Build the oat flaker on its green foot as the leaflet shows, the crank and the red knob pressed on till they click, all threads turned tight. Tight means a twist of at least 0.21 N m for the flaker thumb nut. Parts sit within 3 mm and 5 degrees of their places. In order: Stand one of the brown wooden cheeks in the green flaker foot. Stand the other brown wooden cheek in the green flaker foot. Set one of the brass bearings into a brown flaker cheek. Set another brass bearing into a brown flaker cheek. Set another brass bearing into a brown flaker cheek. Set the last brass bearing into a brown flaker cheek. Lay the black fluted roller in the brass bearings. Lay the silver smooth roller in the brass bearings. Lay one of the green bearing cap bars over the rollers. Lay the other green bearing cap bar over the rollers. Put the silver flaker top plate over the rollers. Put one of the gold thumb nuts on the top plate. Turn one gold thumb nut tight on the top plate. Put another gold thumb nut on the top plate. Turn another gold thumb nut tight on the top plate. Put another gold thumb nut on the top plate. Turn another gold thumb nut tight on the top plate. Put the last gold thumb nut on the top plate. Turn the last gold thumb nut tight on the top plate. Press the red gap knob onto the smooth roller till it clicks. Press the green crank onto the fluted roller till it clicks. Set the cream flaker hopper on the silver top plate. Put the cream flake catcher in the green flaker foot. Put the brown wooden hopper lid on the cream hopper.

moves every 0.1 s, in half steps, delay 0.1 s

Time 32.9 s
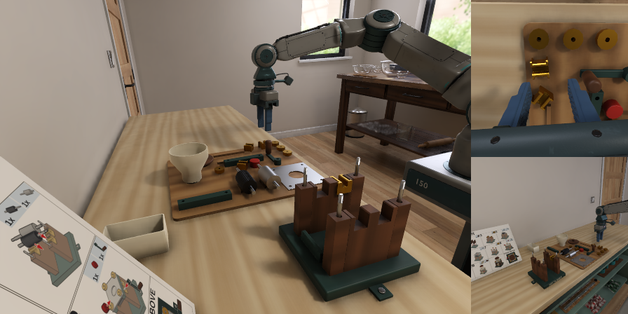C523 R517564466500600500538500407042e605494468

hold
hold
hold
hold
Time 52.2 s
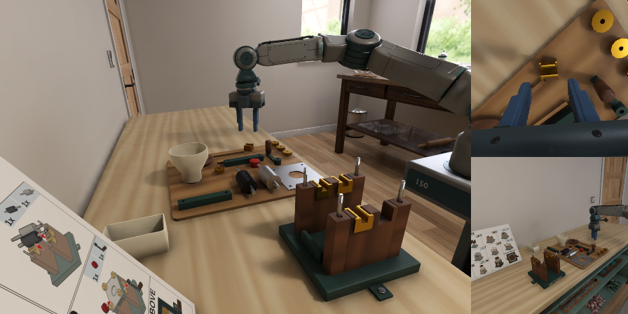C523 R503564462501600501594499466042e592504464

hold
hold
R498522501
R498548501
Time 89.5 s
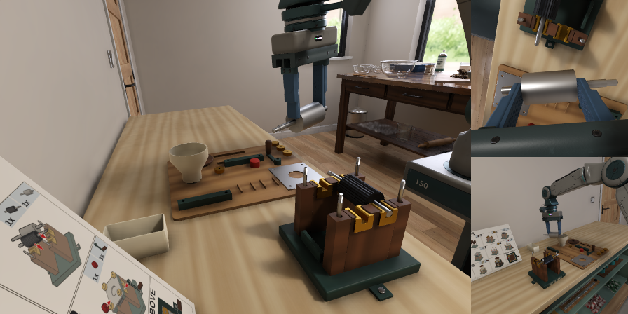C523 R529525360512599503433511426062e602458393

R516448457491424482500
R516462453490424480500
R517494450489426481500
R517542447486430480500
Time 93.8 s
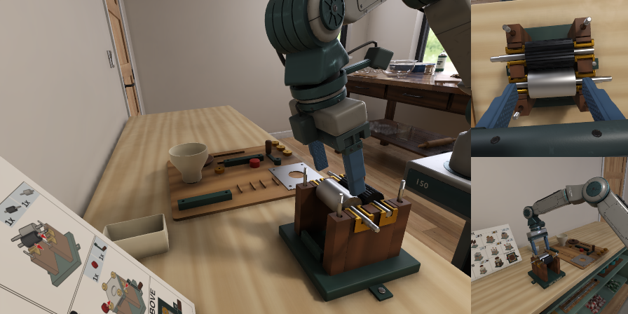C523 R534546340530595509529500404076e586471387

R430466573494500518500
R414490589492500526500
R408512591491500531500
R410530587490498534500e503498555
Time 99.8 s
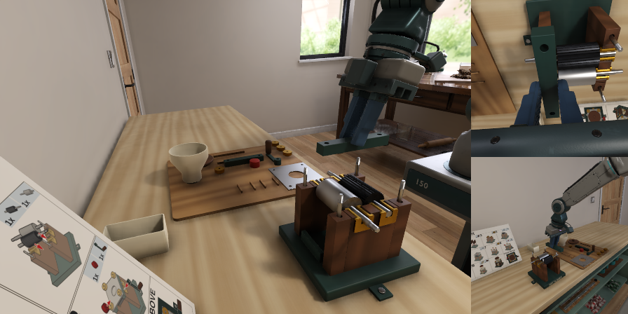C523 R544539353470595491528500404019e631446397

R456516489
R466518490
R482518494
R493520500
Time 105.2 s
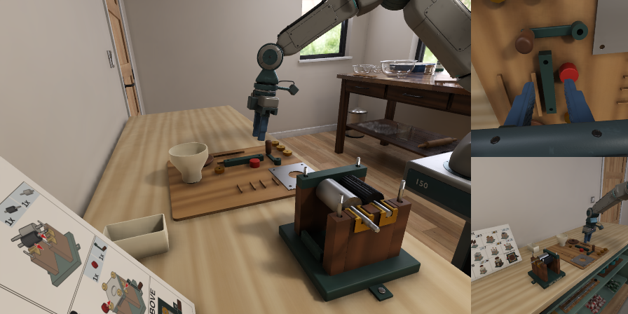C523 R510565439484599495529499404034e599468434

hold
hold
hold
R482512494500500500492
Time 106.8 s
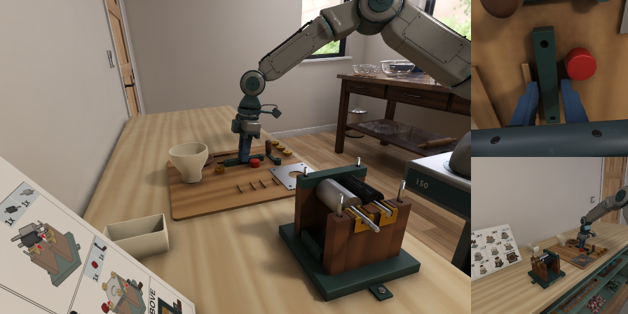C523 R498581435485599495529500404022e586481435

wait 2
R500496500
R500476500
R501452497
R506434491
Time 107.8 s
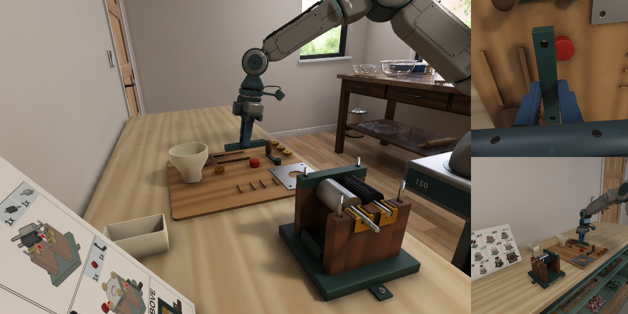C523 R501566430484599495529500404019e592472431

R560448382
R559452385
R559452385e550458451
R558450383
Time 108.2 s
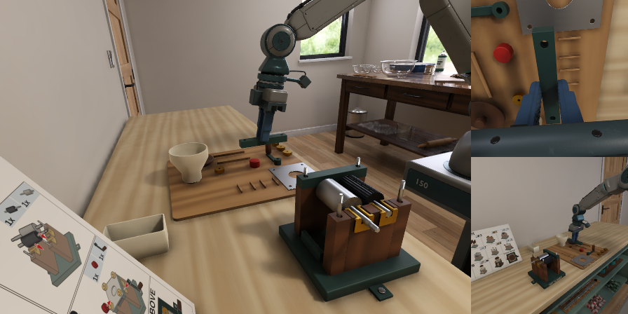C523 R514553403484599495529500404019e606458415

R559450385
R558450383
R558452383
R558454383
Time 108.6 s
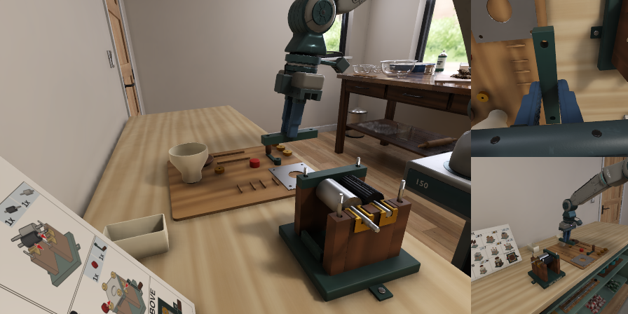C523 R527542378484599495529500404019e616451405

R558460383
R559472380499500498500
R560486379
R560502382
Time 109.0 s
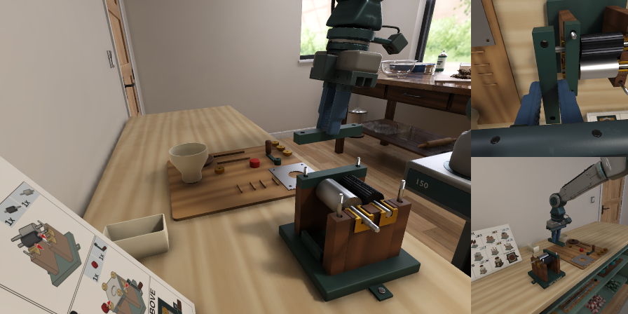C523 R538536357485599495529500404019e621449399

R555514390
R542518414
R527516444e486506488
R515508475e489504497
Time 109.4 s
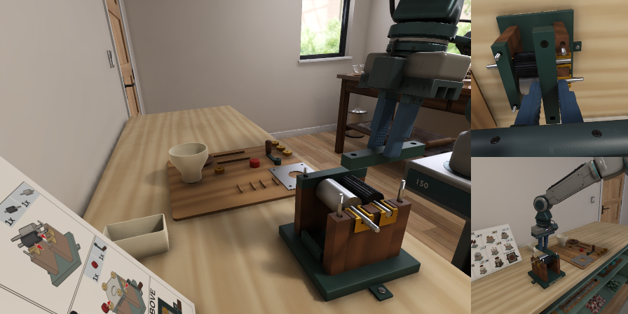C523 R550538333485599495529500404019e620450392

R505502492
hold
hold
R481504495
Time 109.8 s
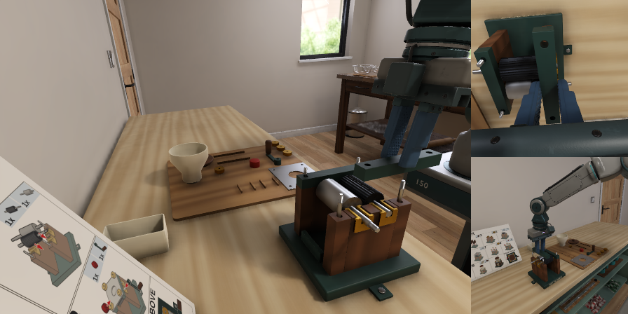C523 R551539331485599495529500404019e620450392

R462510491
R456518489
R464520491
R481518495
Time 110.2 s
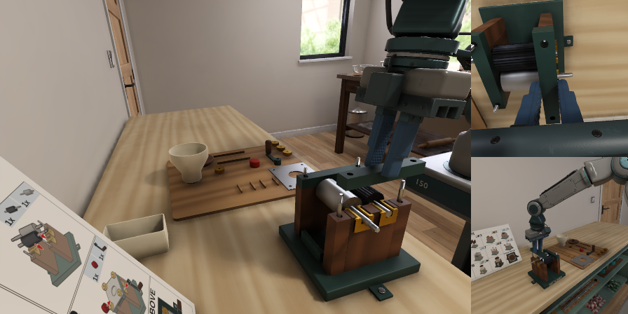C523 R543542329485599495529500404019e611453391

R493518497
R500518500
R501516502
R499514503
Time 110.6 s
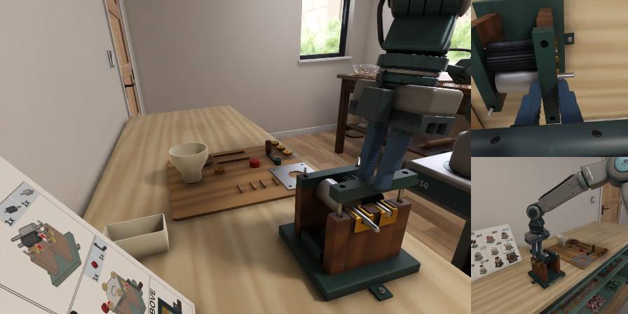C523 R543546328485599495529500404019e609454390

R499510503500502500500
R501504502
R503502501
R503500498
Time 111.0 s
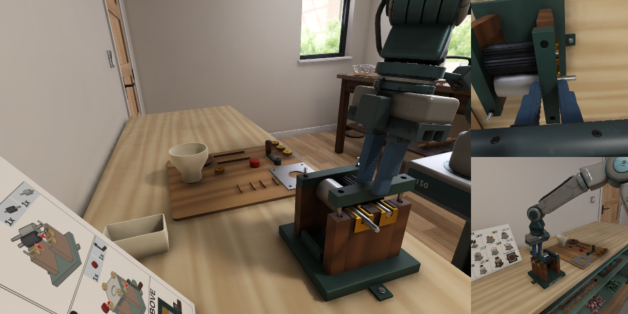C523 R543548329485599495528500404019e609455390

R501500497
hold
R497500499
R497500499
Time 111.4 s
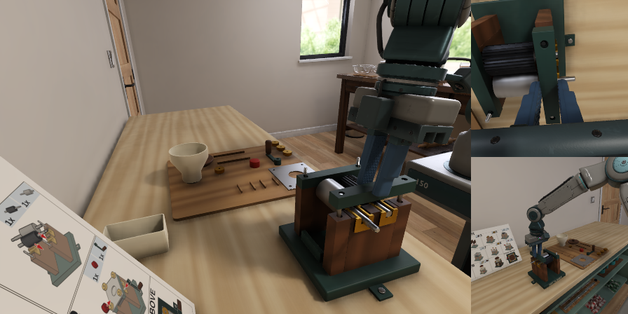C523 R543548328485599495528500404019e609455390

R498500501
R499502503
R501504502
hold
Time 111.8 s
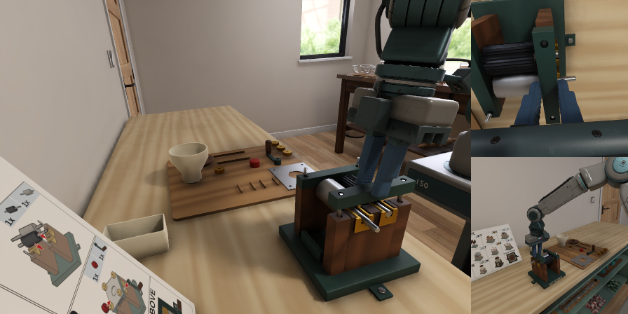C523 R542548329485599495528500404019e608455390

hold
hold
R500510500
R500520500
R500522500
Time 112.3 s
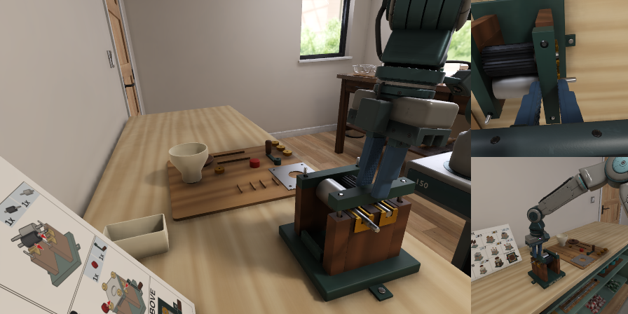C523 R543550329485599495528500404019e608455389

R500514500
R501508502
hold
hold
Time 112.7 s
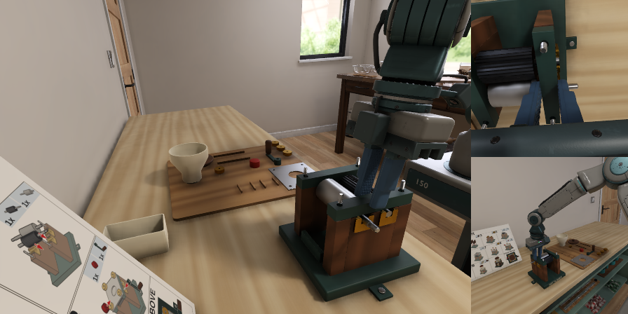C523 R543553328484599495528500404019e607456389

hold
R500502500500500500532
hold
hold
hold
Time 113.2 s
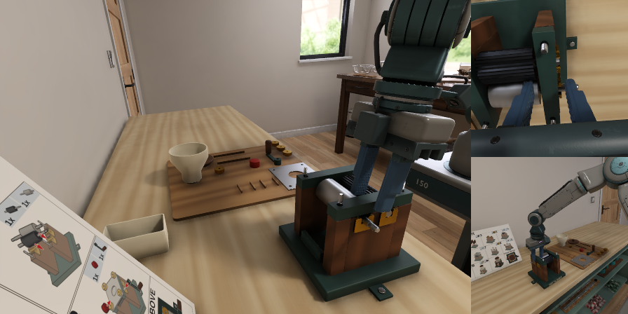C523 R543553329484599495528500404051e607456389

R501488502
R500466504
R501448529499508498500
R503446566498520497500
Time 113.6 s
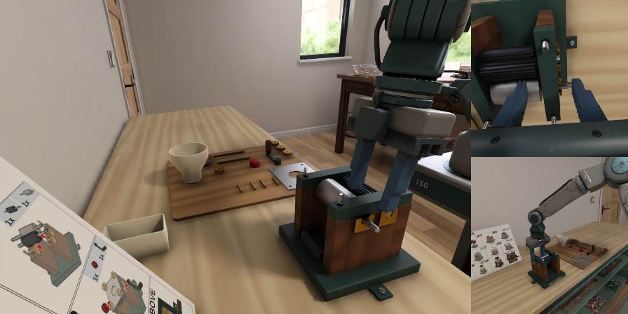C523 R543550329485599495528500404051e609455390

R504460603497534495500
R506480625496546493500
R505502632495558491500
R505522635494568490500
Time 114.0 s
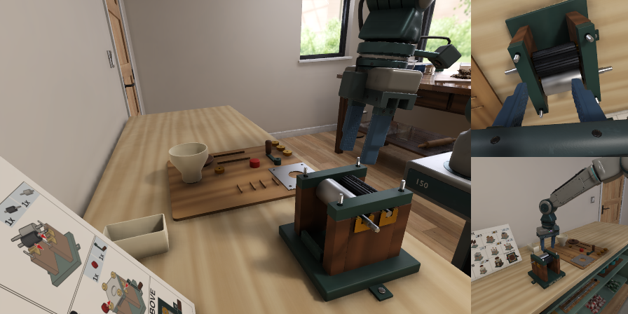C523 R543541351487599496500496400051e622449397

R504540631494574490500
R504552623495576491500
R507558620497578490500
R506560618498580489500e478510530
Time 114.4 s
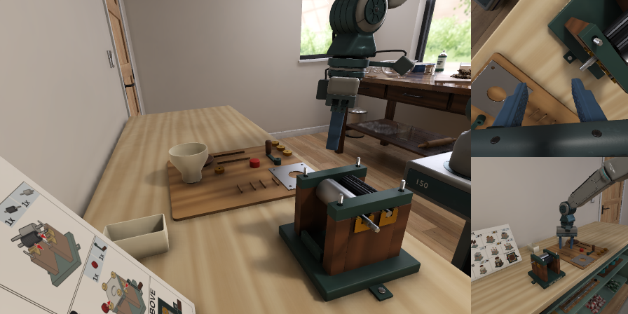C523 R544550378492600497448494415051e623449401

R507558615499578491500
R507556612499574491500
R506548595500564493500
R503536571501546495500
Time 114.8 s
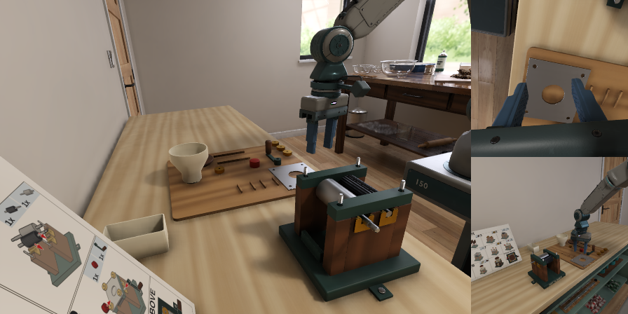C523 R546562402499600499411499455051e617451407

R501520541502528496500
hold
R501502502
R500500500
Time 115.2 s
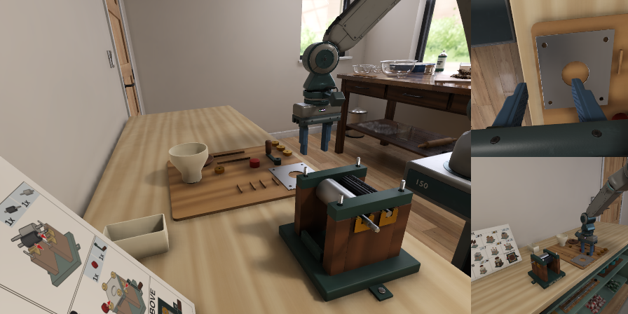C523 R546566410501600500404501472051e615452409

hold
R499506503
R497520507
R496540512
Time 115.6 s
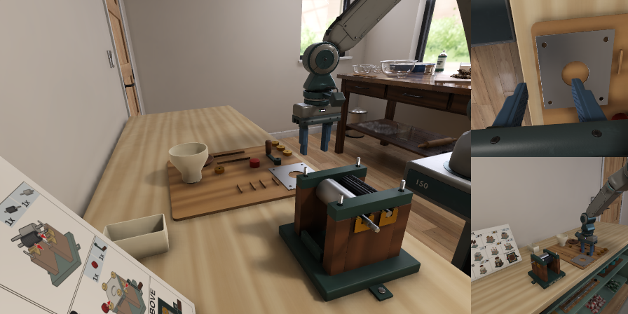C523 R546567410501600500404501471051e614453409

R493556516
R494558513
R497550507
R499538503
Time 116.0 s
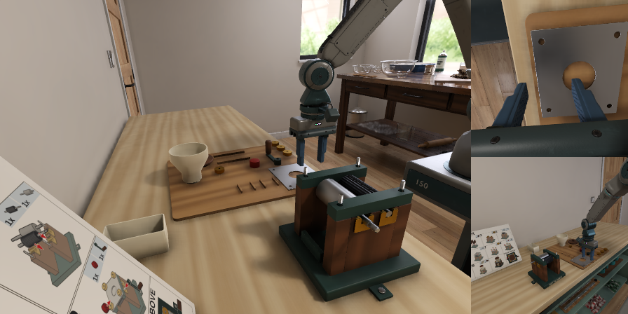C523 R545578413501600500404501471051e606457411

R501528502
R500520500
hold
hold
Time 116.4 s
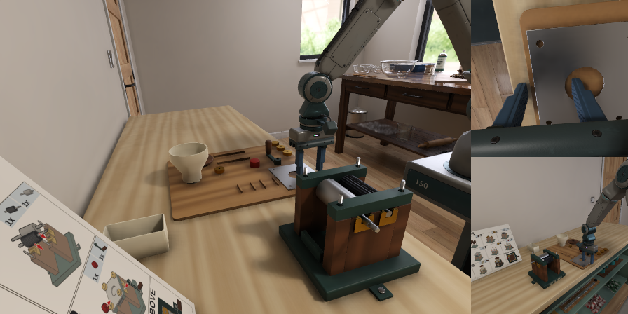C523 R545584413501600500404501471051e603459412

hold
hold
R500500500500500500473
hold
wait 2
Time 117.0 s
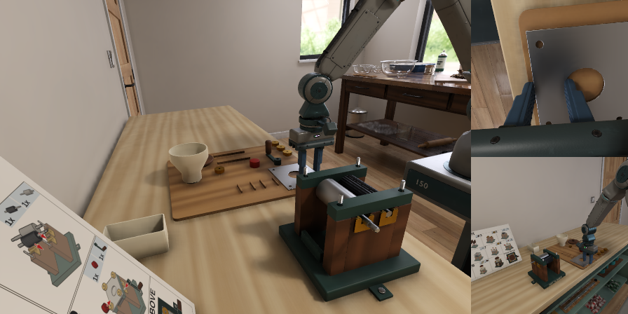C523 R545584413501600500404501471034e603459412

R500492500
R500474500
R500460500
R500456500
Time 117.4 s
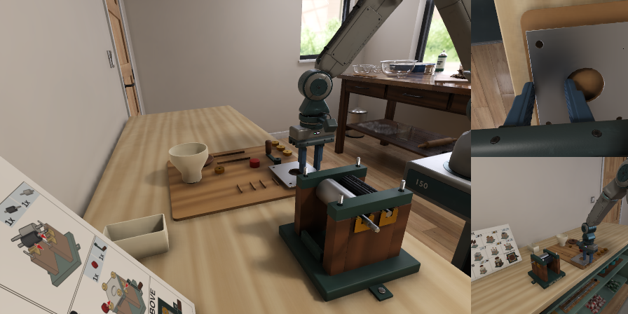C523 R545579413501600500404501471034e606457411

R500466500
hold
hold
hold
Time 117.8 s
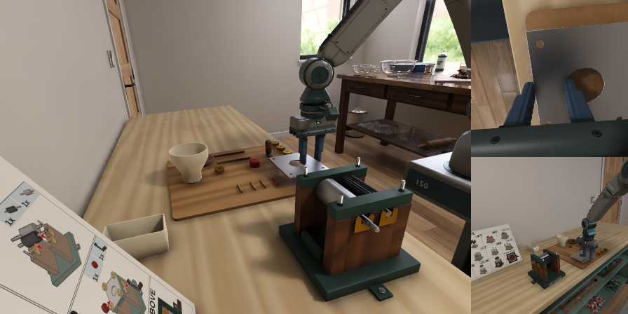C523 R545575413501600500404501471034e609455411

hold
R501478497498498501500
R498456489498492501500
R495432465501472502500e536482490
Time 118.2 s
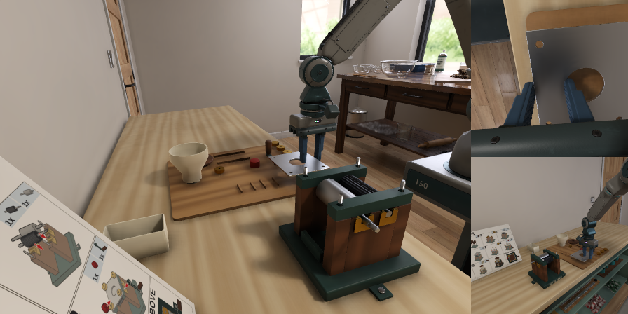C523 R544571412501600500405500469034e611454410

R493422439500452500500
R489418420500436500500
R490424410500430500500
R490426406500426500500
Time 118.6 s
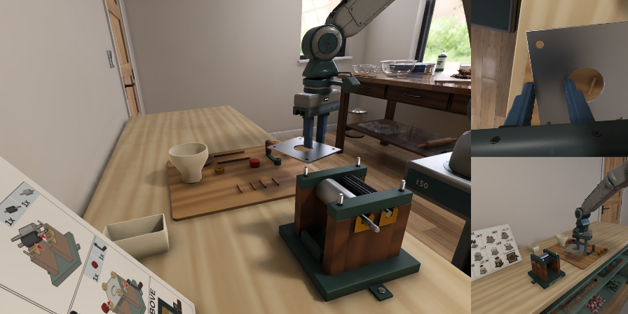C523 R543554397501600500426500433034e618451406

R489426404500426500500
R488426407500426500500
R488430407500426500500
R489444401499426498500
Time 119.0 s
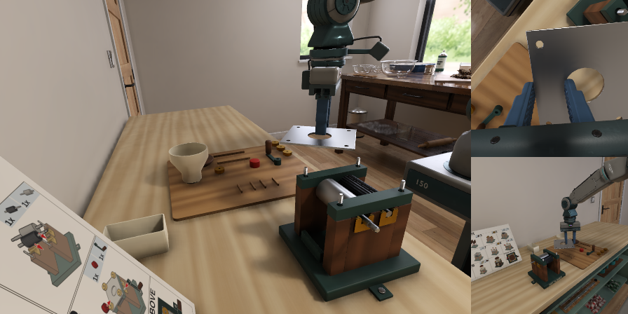C523 R541539377501600500472501404034e620450402

R487464398499428498500
R486498396498436501500e452518490
R488528402498446501500
R491540426498464501500
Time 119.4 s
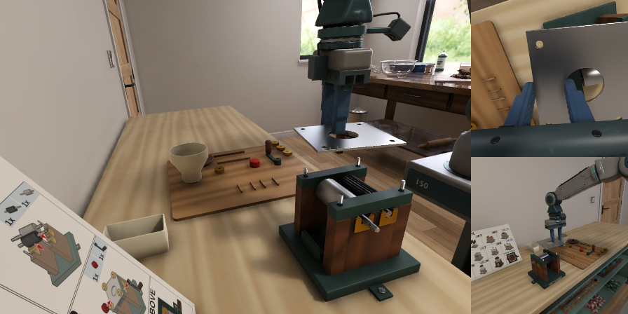C523 R538538356501600500519500402034e611453399

R494534452500480500500
R499518479500492500500
R500506496
R501500502497500499500
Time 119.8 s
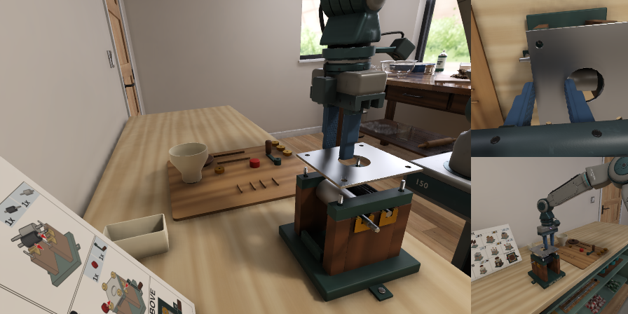C523 R538542349501600501529500404034e606456397

hold
hold
R498510501
R498522501
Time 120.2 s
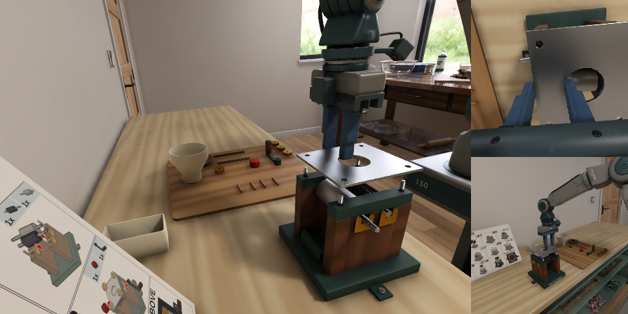C523 R538543349501600500528500404034e606456398

R498524501
R498518501499500503500
R500514500
R500512500500500500500
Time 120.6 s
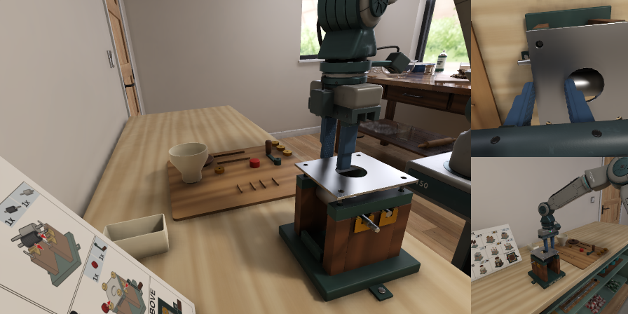C523 R537547350500600500528500404034e605456397

R500508500
hold
hold
hold
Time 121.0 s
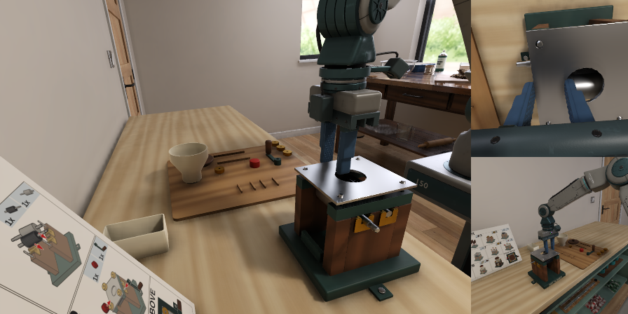C523 R537549349501600500528500404034e604457397

R500504500
R500506500
R501508502
R499506503
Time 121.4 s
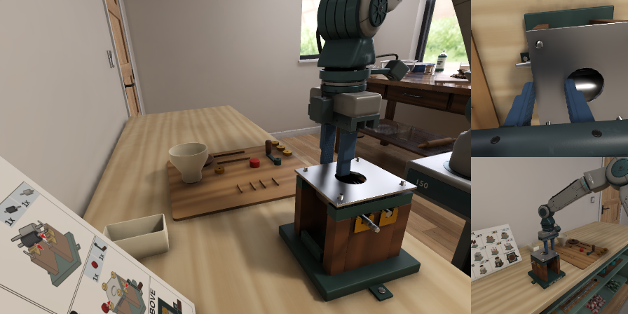C523 R537550350501600500528500404034e604457397

R501504502
hold
R502502499
R501504497
hold
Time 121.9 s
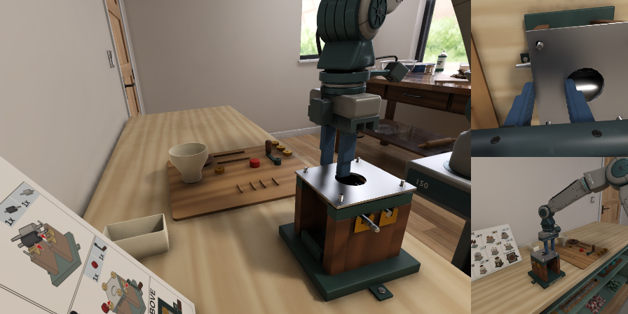C523 R537551350501600500528500404034e604457397

R499500498
R498498501
R497500502
R498502501
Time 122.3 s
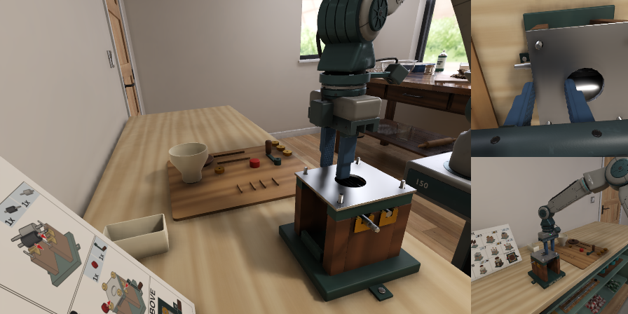C523 R537551349501600500528500404034e603457397

R500502500
hold
hold
R503502501499500498514
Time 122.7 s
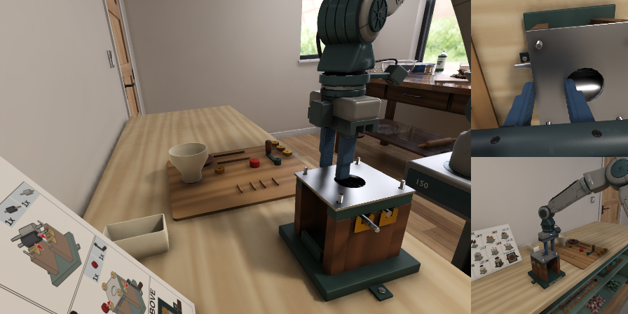C523 R537551349500600500528500404034e603457397

hold
R500502500
hold
R500490504500498500500
